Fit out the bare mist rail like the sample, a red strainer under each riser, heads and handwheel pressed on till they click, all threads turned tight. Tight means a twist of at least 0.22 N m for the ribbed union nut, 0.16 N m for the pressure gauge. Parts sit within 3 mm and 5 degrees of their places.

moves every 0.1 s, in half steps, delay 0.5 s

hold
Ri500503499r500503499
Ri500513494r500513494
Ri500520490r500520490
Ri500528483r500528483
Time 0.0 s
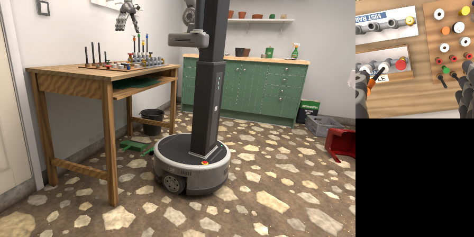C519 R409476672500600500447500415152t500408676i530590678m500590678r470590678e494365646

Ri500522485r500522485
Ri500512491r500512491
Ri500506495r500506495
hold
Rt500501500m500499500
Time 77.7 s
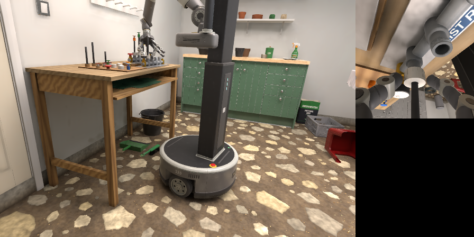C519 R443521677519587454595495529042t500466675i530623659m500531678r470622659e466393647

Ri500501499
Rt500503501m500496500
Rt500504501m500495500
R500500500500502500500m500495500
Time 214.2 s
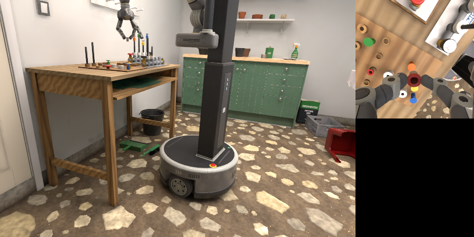C519 R415488651506600501599494513021t500476675i530599675m500520678r470595677e485378598

R568488597
R566496597
R563510597
R559526596
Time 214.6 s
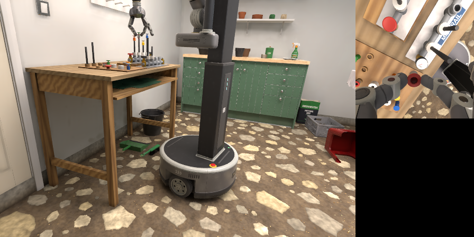C519 R432482671506600501599494513021t500476675i530599675m500520678r470595677e492372608

R549552585
R535578571
R522596548
R510604526
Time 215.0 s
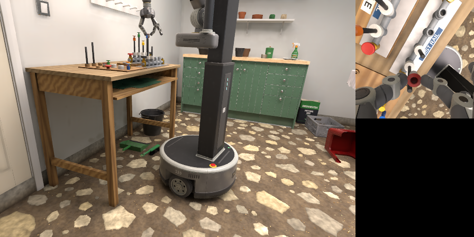C519 R447481693506600500599494514021t500476675i530599675m500520678r470595677e492370618

R504588510
R500562503
R500532500
hold
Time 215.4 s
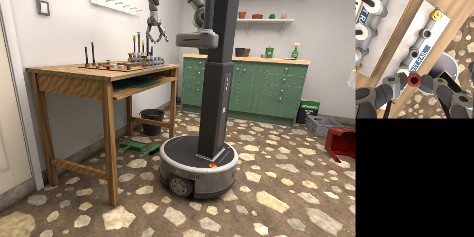C519 R455497708507600500599493514021t500476675i530599675m500520678r470595677e481377629

hold
hold
R499512499
R500522500
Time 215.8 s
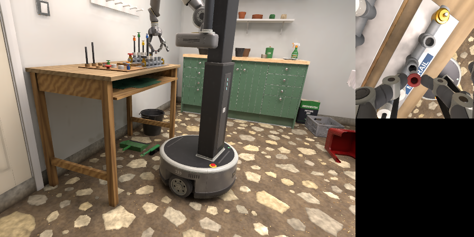C519 R456511710507600501599493514021t500476675i530599675m500520678r470595677e473383634

R500522500
R500518500
R501516499
R500516500
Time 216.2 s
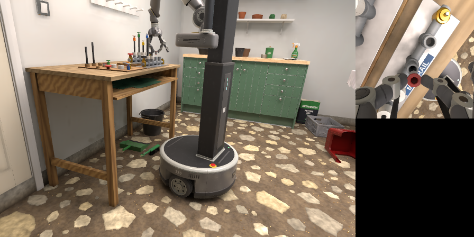C519 R456512710507600501599493513021t500476675i530599675m500520678r470595677e473383634

R500518500
R500518500
R500516500
R500514500
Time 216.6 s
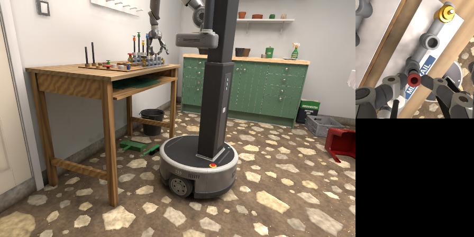C519 R456517710507600501599493513021t500476675i530599675m500520678r470595677e471385635

hold
hold
hold
R500502500t500506498m500493497
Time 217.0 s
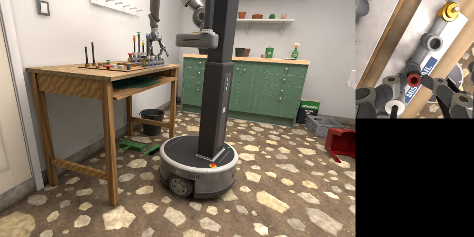C519 R456521710507600501599493513021t500476675i530599675m500520678r470595677e469387636

Rt500502499m500497499
R500502500500498500500t500499500m500501500
R500498500t500498500m500502500
R500482500t500496500m500503500
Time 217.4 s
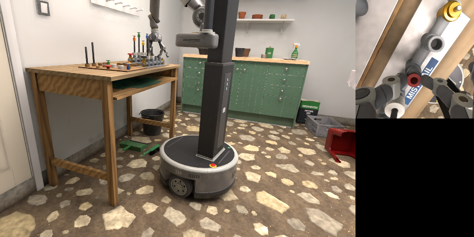C519 R456522710507600501599493513020t500476675i530599675m500520678r470595677e469388637

R500458500t500495500m500504500
R497424500i500512492m500505500r500515492
R492398497t500498500i500518488r500520488
R479386492i500519487r500521487
R465386489i500514489r500516489
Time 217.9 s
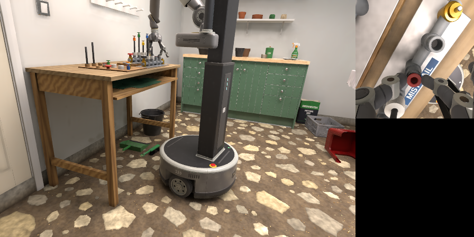C519 R456521710507600501599493514024t500474675i530599675m500522678r470595677e469387636

R441400478i500509493r500511491
R419420466
R400452454i500503498r500504497
R392482445
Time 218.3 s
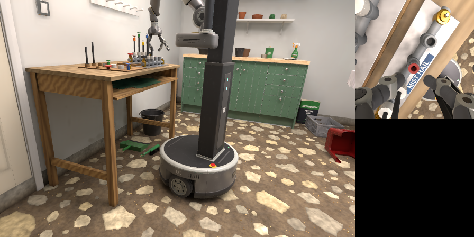C519 R454503709506600501599494514033t500470675i530612667m500527678r470609668e479378630

R389504439
R391518435i500501499
R395528434
R398534434i500502498
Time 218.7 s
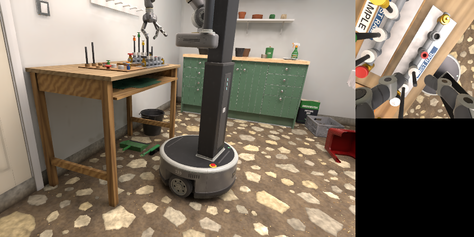C519 R440483704506600502599494514034t500470675i530624657m500527678r470623658e481377623

R399538432
R402540433500502500500
R404542431
R405544430
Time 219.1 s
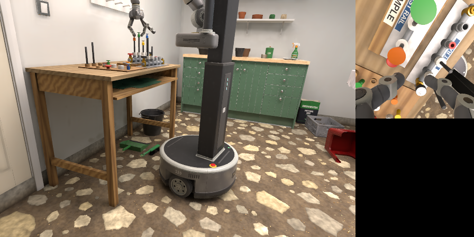C519 R416484690507600501599493514033t500470675i530623658m500527678r470625657e471385618

R409546429
R411548427
R412550426
R414550425
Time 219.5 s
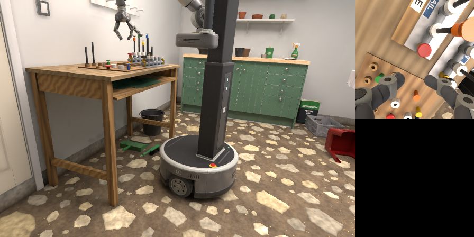C519 R394493675508600501599492513033t500470675i530623659m500527678r470624657e460398613

R418550423
R426550426
R447544443
R469534463
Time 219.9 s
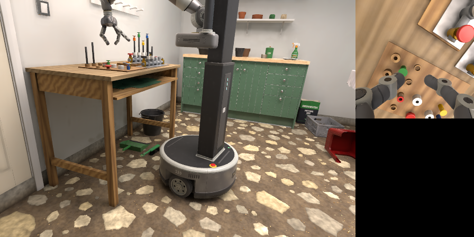C519 R373503659509600501599491513033t500470675i530623659m500527678r470624657e450413611

R488516484
R497504497499500501500
R499498501
hold
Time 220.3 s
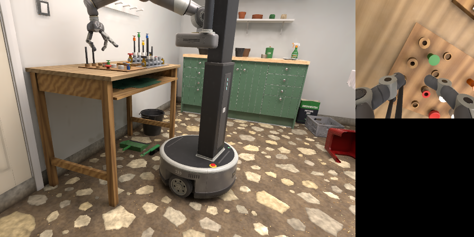C519 R356514642509600502599491513033t500470675i530623659m500527678r470624657e443431612

hold
R504506480t500503500i500502498m500497500
R506514462t500506499i500501499m500489497r500498502
R506516456t500502500i500502498m500497500r500500499
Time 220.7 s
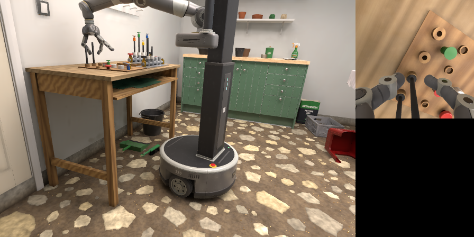C519 R354518639508600501599492513033t500470675i530623659m500527678r470624657e442433613

R504512466t500508498i500501499m500488496r500499501
R503506483t500500501i500504496m500504502r500501499
R502502493r500504496
Rr500503497
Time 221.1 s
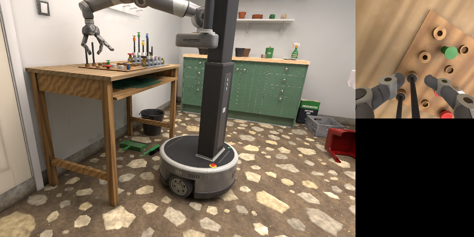C519 R354519636508600501599492513031t500471675i530622659m500526678r470624657e443433610

hold
Rt500504500i500503497m500495500r500502498
Rt500505500
Rt500505500m500494500
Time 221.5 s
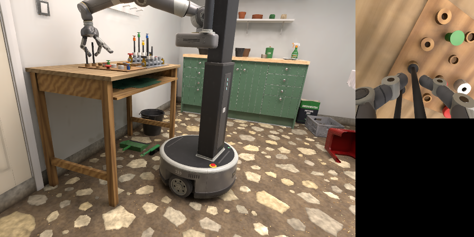C519 R355521630508600501599492513020t500476675i530621660m500519677r470622659e444433607

Rt500505500m500494500
Rt500505500m500495500
Rt500502500m500499500
Rt500506498i500503497m500490496r500502498
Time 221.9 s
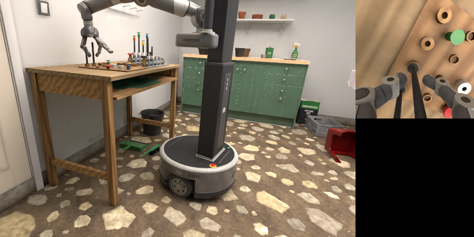C519 R355521630508600501599492513023t500476676i530621660m500522678r470622660e444433607

Rt500512495i500499501m500480491r500498501
R501496501t500518492i500495504m500473487r500495504
R501486501t500517493i500493505m500476489r500493505
R501470501t500516493i500492506m500477489r500495504
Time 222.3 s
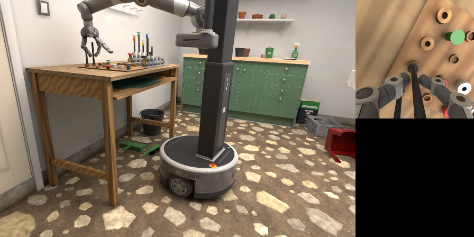C519 R355521630508600501599492513011t500481676i530621661m500515678r470621660e444433607

R508450506t500513495i500492505m500481492r500496503e509476492
R521436516t500507498i500492505m500489496r500498501
R548432537t500505498i500493505m500492497
R574436559t500505498i500492504m500493497
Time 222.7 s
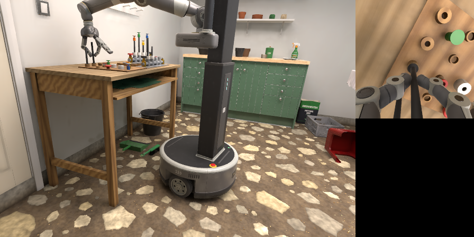C519 R355520630508600501599492513005t500484675i530617664m500512677r470615665e444432607

R586444570i500495503m500492497r500497502
R592452573i500499500m500491496r500495503
R592456573t500507497i500498501m500489495
R593458574t500508497m500487495r500498501
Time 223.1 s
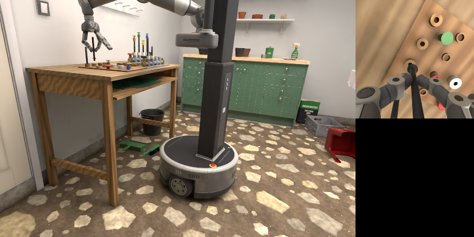C519 R358509633508600501599492513006t500483675i530607670m500513678r470608670e448421604

R593462577t500510496m500486494r500499501
R593464577t500511496i500498501m500483493r500499501
R595466576i500498501r500499500
R595468576500500497500r500503498
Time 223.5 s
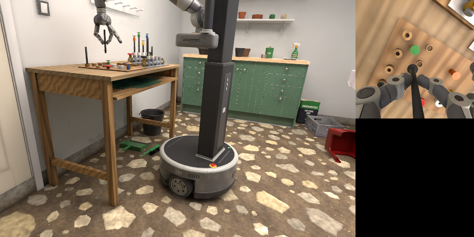C519 R378497648507600501599493513006t500483675i530602673m500513678r470604672e459402603

R595468579m500484493r500503498
R595470579t500510496i500499500m500485494r500499500
R597474579t500509496m500486494r500498501
R596478577i500499500r500498501
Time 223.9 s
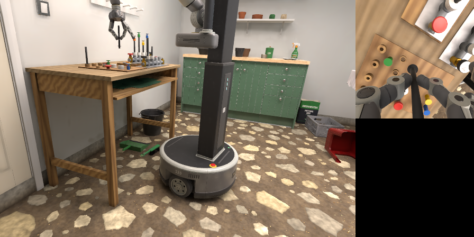C519 R398489664507600501599493513005t500484675i530599675m500512677r470603674e469388607

R596482580i500497501m500487495r500497501
R596490577t500508497
R595506576
R589526573r500496502
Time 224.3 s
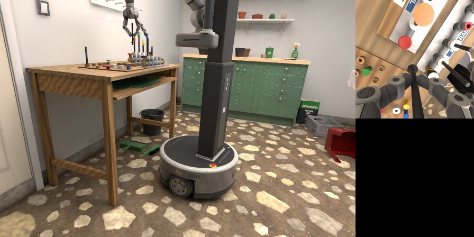C519 R420482681507600500599493513006t500484675i530597675m500513678r470603673e479378614

R570560558
R548584540r500496502
R525578521m500488495
R508558506
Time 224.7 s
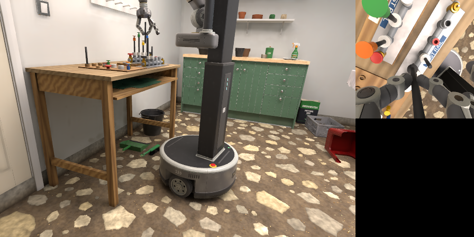C519 R441480698507600500599493514006t500484675i530595676m500513678r470599674e486373622

R501530499
R499508499
R499500499500500500500t500506498m500490496r500499500
Rt500504499m500494498
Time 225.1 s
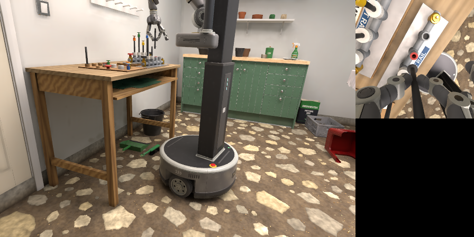C519 R455494710508600500599492513006t500484675i530595676m500513678r470596676e481377630

R499502501t500503499i500504498m500495498r500504498
R498512504i500507497r500507497
R498522507499500499500i500508496m500496499r500508496
R498524504t500503499i500507496r500507496
